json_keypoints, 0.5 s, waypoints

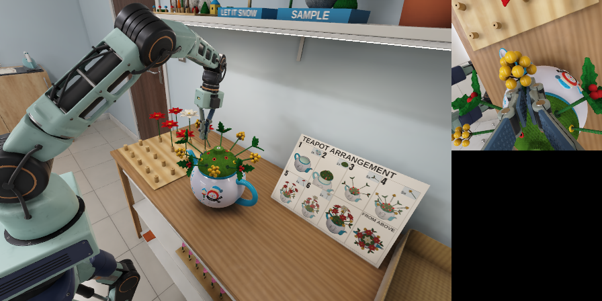R 558 146 248, -17 2 -98, 98 0 -17, 2. Base. Camera 136 -513 666, 54 65 -53, 78 -62 4
{"arm": {"points": [578.7, 144.2, 366.2, 546.8, 146.0, 250.0, 568.8, 146.0, 246.1]}, "base": [0.0, 0.0, 0.000]}

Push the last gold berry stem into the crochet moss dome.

{"arm": {"points": [578.1, 148.6, 356.7, 547.1, 149.1, 240.4, 566.8, 149.0, 236.8]}, "base": [0.0, 0.1, 0.000]}
